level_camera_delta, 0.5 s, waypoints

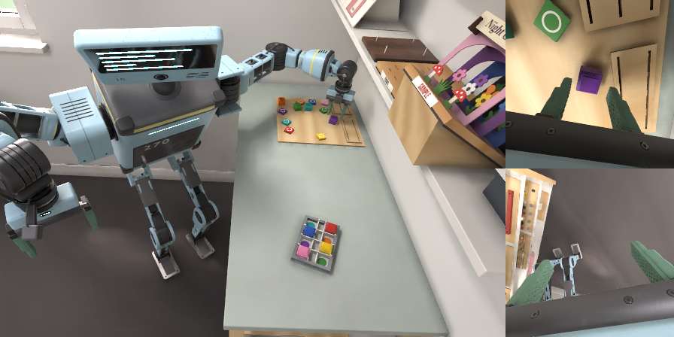R -368 586 374, 0 100 0, -83 0 -56, 110. L 418 798 1198, 0 100 -1, 90 0 -44, 50. Base. Camera 856, 4 70 72, 100 -5 0

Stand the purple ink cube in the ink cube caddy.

R500500501500500500500 L500500503500500500500 B500500500
